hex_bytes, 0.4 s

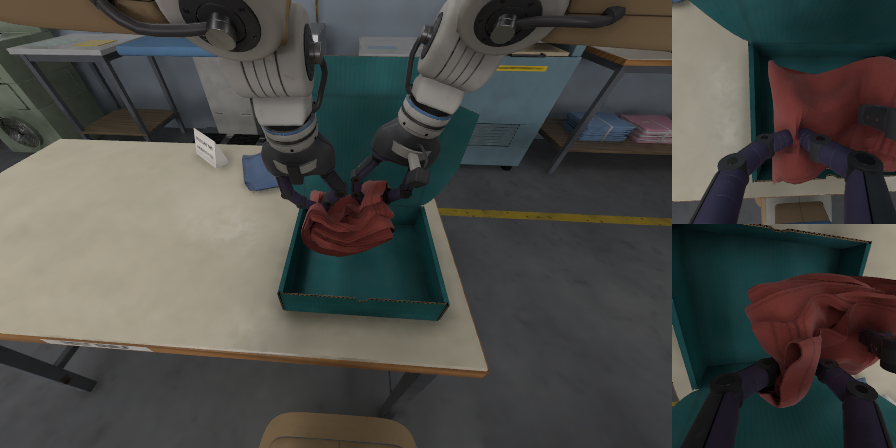R 68 283 334, -25 96 12, -96 -26 5, 7, tips 0 -2 144, 0 22 146. L -40 277 317, 7 96 27, 100 -5 -5, 1, tips 0 20 145, 0 2 143. Base. Camera 455, 0 71 70, 100 0 0

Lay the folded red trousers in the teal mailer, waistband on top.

800800800800800800FF1800800800800800800800800800800800800FFF800800800800800800800687801
